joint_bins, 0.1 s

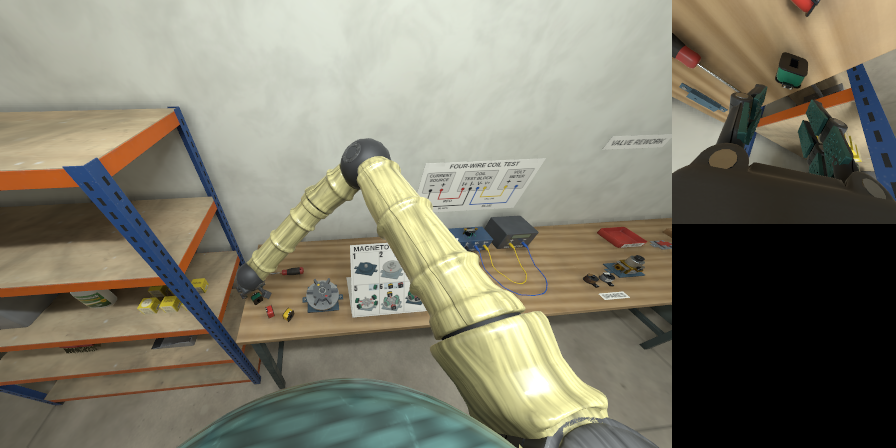R joints 100 -1 45 100 50 39 -81, 694 212 94, 43 25 -87, -51 86 -1, 54. Torso joints 842. Base. Camera 132 -18 878, 73 -15 -66, -21 -98 0

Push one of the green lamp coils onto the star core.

127 128 128 127 127 129 130 123 128 128 128 128
